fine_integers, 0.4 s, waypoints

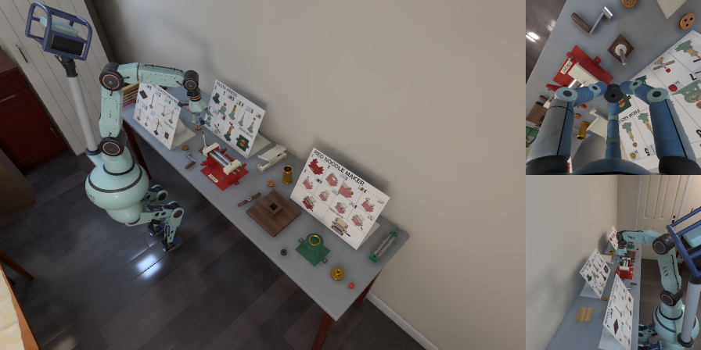R 359 -261 246, 3 -4 -100, 97 25 2, 23, tips 0 -19 146, 17 10 146, -18 10 146. Base. Camera -338 -1483 1396, 44 48 -76, 72 -69 -2
35874,-26062,24624,18974,24373,-197,2288,0,-1906,14602,1656,963,14636,-1753,985,14605,0,0,0

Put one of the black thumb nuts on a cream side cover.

35069,-29398,24171,11095,29098,-408,798,0,-1434,14398,1041,624,14344,-1109,656,14310,-2,22,0
